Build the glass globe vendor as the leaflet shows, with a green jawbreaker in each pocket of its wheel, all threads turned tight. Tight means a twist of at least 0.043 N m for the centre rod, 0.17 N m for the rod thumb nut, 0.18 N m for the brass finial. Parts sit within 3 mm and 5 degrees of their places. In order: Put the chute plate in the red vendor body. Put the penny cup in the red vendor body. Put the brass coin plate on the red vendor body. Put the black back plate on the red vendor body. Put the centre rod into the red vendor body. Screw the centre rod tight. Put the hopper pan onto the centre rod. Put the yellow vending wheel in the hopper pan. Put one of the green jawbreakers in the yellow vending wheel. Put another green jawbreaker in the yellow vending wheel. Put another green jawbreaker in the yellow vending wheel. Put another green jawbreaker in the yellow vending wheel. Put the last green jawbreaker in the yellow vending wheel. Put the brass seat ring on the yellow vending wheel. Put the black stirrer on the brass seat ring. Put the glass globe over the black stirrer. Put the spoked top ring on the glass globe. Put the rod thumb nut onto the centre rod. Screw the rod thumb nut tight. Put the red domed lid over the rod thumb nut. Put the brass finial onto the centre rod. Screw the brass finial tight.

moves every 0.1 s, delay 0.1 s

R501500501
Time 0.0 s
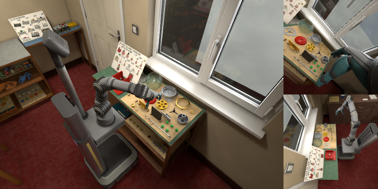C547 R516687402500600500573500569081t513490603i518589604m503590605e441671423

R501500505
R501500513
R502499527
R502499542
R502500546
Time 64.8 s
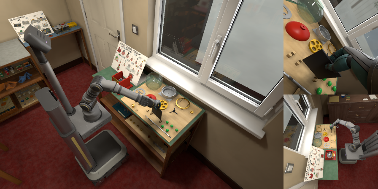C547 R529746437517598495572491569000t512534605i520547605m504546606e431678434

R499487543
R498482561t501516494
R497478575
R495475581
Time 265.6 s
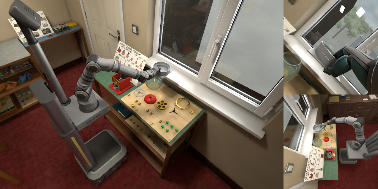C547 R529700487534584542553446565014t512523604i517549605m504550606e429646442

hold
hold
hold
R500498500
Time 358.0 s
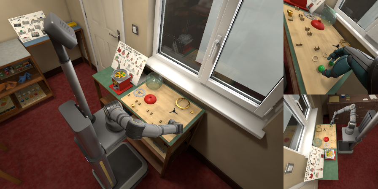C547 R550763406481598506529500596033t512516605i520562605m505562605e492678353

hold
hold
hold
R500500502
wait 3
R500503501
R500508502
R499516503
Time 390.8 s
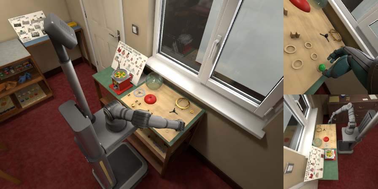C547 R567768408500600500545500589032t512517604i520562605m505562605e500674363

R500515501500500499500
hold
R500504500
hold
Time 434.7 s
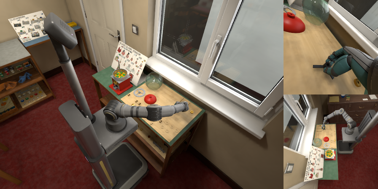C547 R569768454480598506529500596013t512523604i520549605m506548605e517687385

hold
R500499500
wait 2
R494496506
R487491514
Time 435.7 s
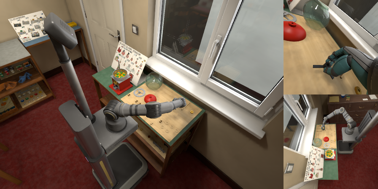C547 R559760464480598506529500596013t512523604i520549605m506548605e514678388

R447458555500501500500t503510497i499494498m499496498
R447456555t502512497i498493498m499495498
R448454554t501511497
R450452554
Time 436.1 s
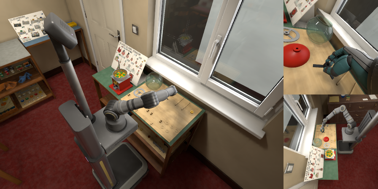C547 R545749480480598506529500596012t513524604i520550606m505548605e508664396

R451450553501501501500
R451449552501502501500
R450448551
R449448551500502500500
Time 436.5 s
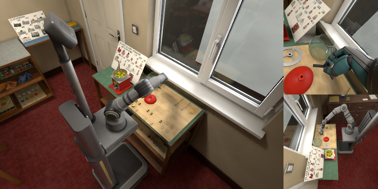C547 R529733497480598506531500595012t513524604i520550606m505548605e498654406

R448448550t501509498m500496498
R448448549501502500500t501511497e468484525
R446448547t501510498e471487523
R444448544501502501500t501511497e472490522
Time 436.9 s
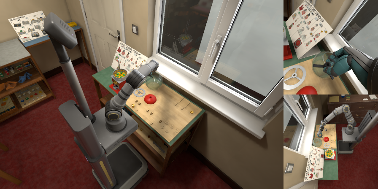C547 R513717513480598507533500595012t513524604i520549606m505548605e488648415

R442449542
R439449539501502501500t501509498
R437450535t501508498i499494498m500497499
R434451530501502500500t501509498
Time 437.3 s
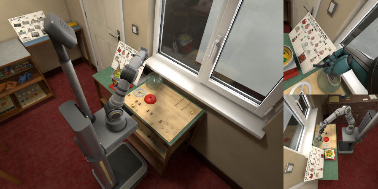C547 R494701526479598507534500594013t513524604i520549606m505548605e479646422

R431453524t501510497i499493497m500496498
R428456517500502500500t501511497
R428461507
R430469499500502500500
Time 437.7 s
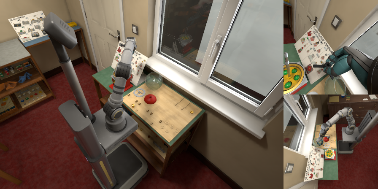C547 R472687534480598508536500593012t512524604i520549605m505548605e471645427

R442482493
R456495491
R474503493t501510497i499494498
R487507495500500501500t501508499i499495499m500497499
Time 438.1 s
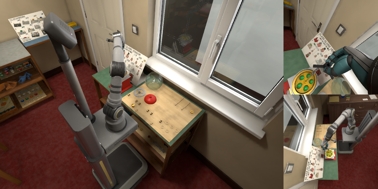C547 R454681533480598508538500593012t512524604i520549605m505548605e465643426

R495506498
hold
Rt501508498
hold
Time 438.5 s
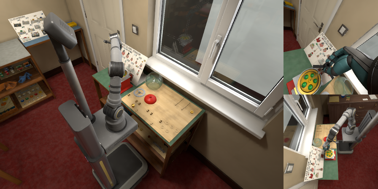C547 R451683532479598508538500593013t512523605i521549606m505548605e465643425

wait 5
R502499499
hold
hold
R502499499
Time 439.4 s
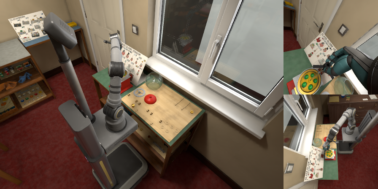C547 R452683532479598508538500593013t512523605i521549606m505548605e465643425

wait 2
R501500499500501500500
R501501499
R501504499499501500500
R501506499499501500500
R501508500
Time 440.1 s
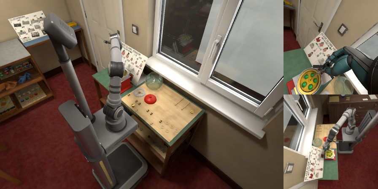C547 R452684532480598508538501592013t512523605i521549606m505548605e465643425

R501509500
R502508500
R502506499
R502503499
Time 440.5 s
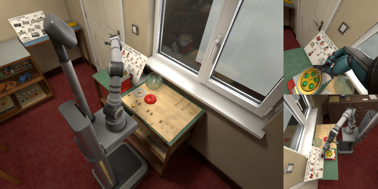C547 R452687532480598507539501592013t512523605i521549606m505548605e465643425

hold
hold
Rt502508498i499494498m500497499
hold
hold
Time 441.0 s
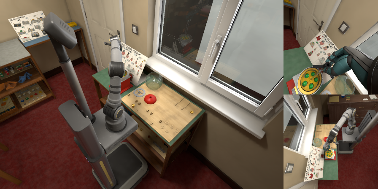C547 R452687532480598508539501592013t512524605i521549606m506548605e465643425

R501501499501500501500
R502503499502500503500
R502506499503500506500
R502508498504499509500
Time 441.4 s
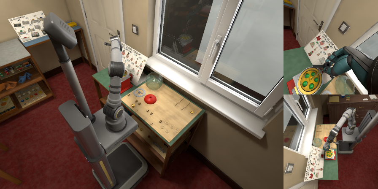C547 R452688532478597509539501592013t513523605i521549606m506548605e465642424

R503511498504499509500
R503514498504500507500
R502516499
R501517499501500502500
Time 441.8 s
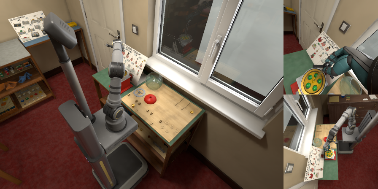C547 R452692532470595512538500592013t513523605i521549606m506548605e466642422

R501514499
R502510499
R501506499
hold
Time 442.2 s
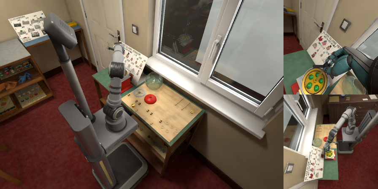C547 R452696532469594513538500592013t513524605i521549606m506549606e466642423

hold
hold
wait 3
R501503499500499501500
R501507499
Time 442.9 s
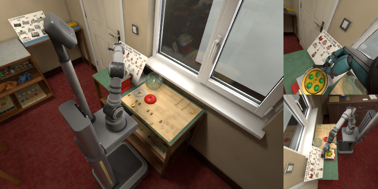C547 R452697532469594513538500592013t513524605i521549606m506549606e466642423

R501516499500497500500
R501525499500497500500t502509498i498493497m499496498
R501537499500497500500i497492497
R501546499t502510498
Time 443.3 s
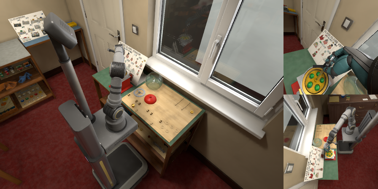C547 R452702532468594512536500593012t513524605i521550606m505549605e467643424

R501553498t501510497i498491497
R501555498
R501556498
R501554498
